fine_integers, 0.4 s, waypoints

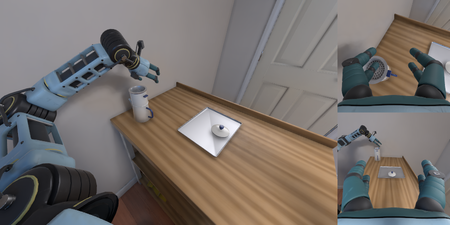R 498 -324 361, 29 95 -7, 95 -28 11, 112, tips 19 -66 131, 19 66 131, -19 66 131, -19 -66 131. L 518 429 261, 73 19 -65, 25 -97 0, 68, tips 19 41 131, 19 -44 131, -19 -43 131, -19 43 131. Base. Head 34 38. Camera 124 48 468, 65 44 -62, 56 -83 0
49776,-32357,36149,-14412,-11929,-14544,11170,1857,-6585,13116,1857,6569,13122,-1857,6569,13122,-1857,-6569,13122,51813,42857,26121,-27384,-3481,-12544,6825,1857,4058,13112,1857,-4387,13146,-1857,-4267,13118,-1857,4268,13126,0,0,0,5973,6627

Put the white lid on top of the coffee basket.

49764,-32364,36158,-14401,-11939,-14553,11170,1857,-6583,13117,1857,6567,13123,-1857,6567,13123,-1857,-6567,13123,55002,30316,23186,-28379,-751,-12830,4220,1857,2953,13111,1857,-3133,13153,-1857,-3066,13118,-1857,2932,13135,-19,10,1,5964,6620
